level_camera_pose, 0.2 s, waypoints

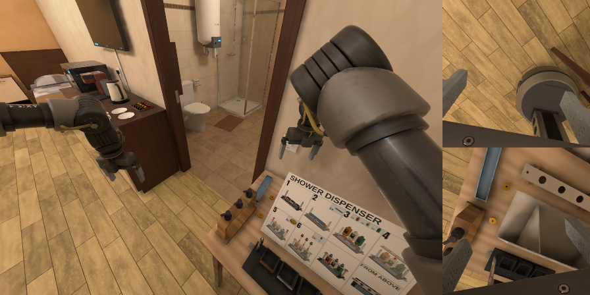R 300 402 461, 0 100 0, 100 0 -5, 110. L -375 469 404, 0 100 0, 100 0 -5, 110. Base. Head 3 38. Camera 1524, 0 61 79, 100 0 0
R575601365500600500600500495110 L406617351500600500600500495110 B500500500 E500500

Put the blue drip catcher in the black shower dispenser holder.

R575600365 B500500435
